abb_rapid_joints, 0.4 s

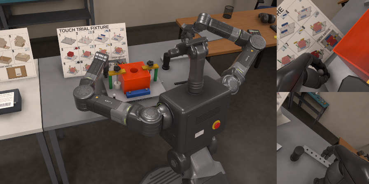R joints 138 69 -103 112 80 -86 56, 489 -349 212, 0 0 -100, 97 -26 0, 65, tips 15 7 124, 24 87 125, 6 86 125, -10 41 65, -21 39 59. L joints 97 35 -86 80 75 -54 18, 655 126 44, 4 0 -100, -86 51 -4, 2, tips 14 -37 124, 23 -55 125, 6 -52 124, -10 -43 56, -22 -42 51. Torso joints 186. Base. Camera -542 699 1084, 61 -42 -67, -54 -84 4
T_ROB_R: MoveAbsJ [137.5,69.3,-103.3,112.0,79.9,-85.6,56.0], vmax, fine, tool0;
T_ROB_R: g_MoveTo 64.6;
T_ROB_R: Set_thumb [14.9,7.0,124.1];
T_ROB_R: Set_index [23.6,86.7,124.9];
T_ROB_R: Set_middle [5.8,86.5,125.1];
T_ROB_R: Set_ring [-9.5,40.6,65.5];
T_ROB_R: Set_little [-21.2,39.0,59.3];
T_ROB_L: MoveAbsJ [96.5,34.6,-86.2,79.5,75.4,-54.5,17.7], vmax, fine, tool0;
T_ROB_L: g_MoveTo 1.9;
T_ROB_L: Set_thumb [14.5,-36.8,124.5];
T_ROB_L: Set_index [23.4,-55.4,124.8];
T_ROB_L: Set_middle [5.7,-52.0,124.2];
T_ROB_L: Set_ring [-10.5,-42.8,55.7];
T_ROB_L: Set_little [-22.0,-41.8,50.6];
Set_torso [186.2];
Set_base [0.0,0.0,0.0];

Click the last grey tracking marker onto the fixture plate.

T_ROB_R: MoveAbsJ [137.6,69.4,-103.2,112.2,80.0,-85.7,56.1], vmax, fine, tool0;
T_ROB_R: g_MoveTo 65.1;
T_ROB_R: Set_thumb [14.9,7.1,124.1];
T_ROB_R: Set_index [23.6,86.2,124.7];
T_ROB_R: Set_middle [5.7,86.6,125.1];
T_ROB_R: Set_ring [-9.6,40.8,64.8];
T_ROB_R: Set_little [-20.9,39.0,59.3];
T_ROB_L: MoveAbsJ [96.7,34.7,-86.0,79.7,75.5,-55.0,17.6], vmax, fine, tool0;
T_ROB_L: g_MoveTo 0.0;
T_ROB_L: Set_thumb [14.1,-49.1,120.5];
T_ROB_L: Set_index [22.4,-50.9,123.2];
T_ROB_L: Set_middle [5.2,-45.8,121.8];
T_ROB_L: Set_ring [-10.6,-42.5,55.8];
T_ROB_L: Set_little [-21.4,-41.6,50.8];
Set_base [0.1,-0.1,0.0];
